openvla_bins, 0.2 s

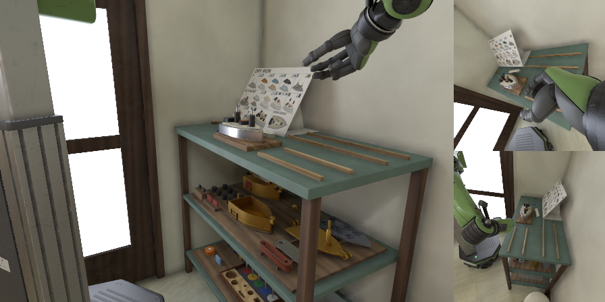R 186 -182 638, -78 32 53, 60 15 79, 37, tips 15 21 124, 24 73 125, 6 73 125, -10 40 66. Base. Camera 1050, -1 -97 -26

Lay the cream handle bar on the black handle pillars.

148 144 151 138 153 104 99 128 128 128 128 128 128 128 128 128 128 128 128 128 128 128
